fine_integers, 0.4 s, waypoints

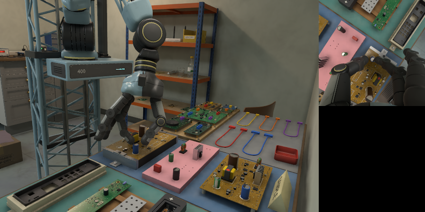R 654 -160 72, 20 -30 -93, -75 -65 5, 16, tips 0 -22 175, 30 95 176, 0 17 177, -30 96 176. Camera 1084 -544 315, -66 71 -26, 72 69 5
65438,-16013,7250,26565,-11992,4564,1553,0,-2157,17497,3034,9531,17644,0,1726,17739,-3034,9573,17575

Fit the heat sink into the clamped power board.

70320,-10411,9243,24172,-14355,5382,2245,0,-2423,17599,3034,11421,16551,0,2126,17739,-3034,11454,16486
